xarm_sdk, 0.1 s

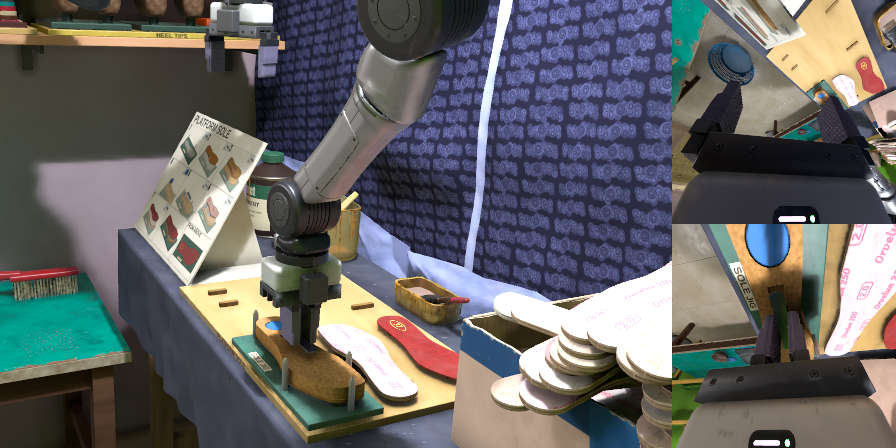R 113 -352 73, 0 0 -100, 84 -54 0, 13. L 374 -66 388, 0 0 -100, 0 -100 0, 94. Camera -696 -827 493, 85 45 -27, 48 -88 5
right.set_servo_cartesian([113.1, -351.9, 73.1, -179.9, 0.1, 57.2])
right.set_gripper_position(117)
left.set_servo_cartesian([373.7, -66.2, 388.0, -180.0, 0.0, 0.0])
left.set_gripper_position(850)

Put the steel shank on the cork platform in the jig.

right.set_servo_cartesian([113.1, -351.9, 66.1, -179.9, 0.1, 57.2])
right.set_gripper_position(83)
left.set_servo_cartesian([373.7, -66.5, 388.0, -180.0, 0.0, 0.0])
